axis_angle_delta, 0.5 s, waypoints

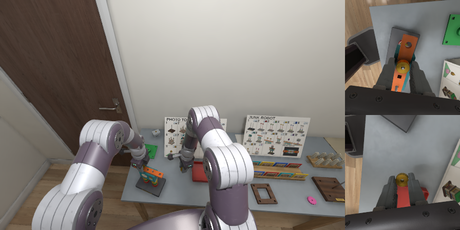R 398 -206 925, -2 10 -99, 100 6 -1, 25. L 445 16 984, -1 0 -100, 82 -58 -1, 32. Base. Head -17 43. Camera 23 -25 1742, 70 -21 -69, -29 -96 0

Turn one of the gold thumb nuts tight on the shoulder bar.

right position: 0.0 0.0 0.0; gripper: 1.6
left position: 0.0 0.0 0.0; rotation: 0.01 0.00 1.00 63.6
base: 0.0 0.0 0.0
head: 0.1 0.0
